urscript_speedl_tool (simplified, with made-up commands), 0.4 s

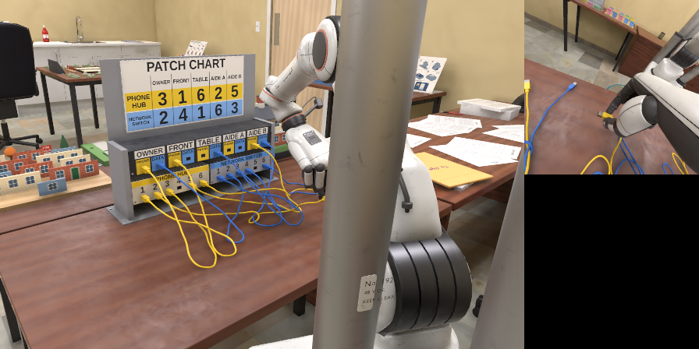R 179 422 971, 17 98 10, 52 0 -85, 0, tips 21 51 177, 24 81 178, 10 64 88, -15 61 79, -31 60 72. Base. Camera 508, 1 36 93, 100 -2 0

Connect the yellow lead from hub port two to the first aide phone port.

speedl(in_tool([-0.069, -0.063, -0.100, 0.18, -0.01, -0.92]), a=5)
rq_move(255)
set_thumb([0.003, 0.037, -0.021])
set_index([0.006, -0.034, -0.022])
set_middle([0.000, 0.000, 0.000])
set_ring([0.000, 0.000, 0.000])
set_little([0.000, 0.000, 0.000])
set_base([0.000, 0.000, 0.000])
